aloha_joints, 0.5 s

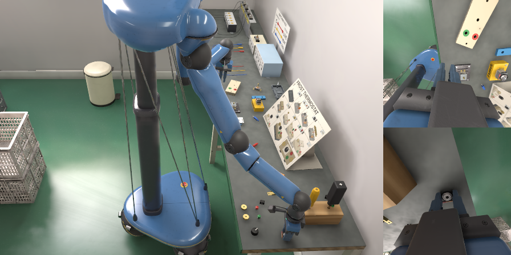R joints 42 31 45 0 -76 -29, 462 -560 15, 0 0 -100, -22 -98 0, 28. L joints 40 -8 118 0 -110 34, 309 407 135, 0 0 -100, 96 -27 0, 13. Torso joints 784. Base. Camera -22 -1278 1246, 7 75 -66, 100 -6 4
[0.697, -0.135, 2.058, 0.000, -1.923, 0.596, 0.14, 0.735, 0.534, 0.783, 0.003, -1.319, -0.514, 0.30, 0.784, 0.000, 0.000, 0.000]

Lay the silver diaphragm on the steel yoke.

[0.698, -0.135, 2.057, 0.001, -1.923, 0.595, 0.14, 0.682, 0.303, 1.349, 0.003, -1.651, -0.242, 0.27, 0.784, 0.000, 0.000, 0.000]
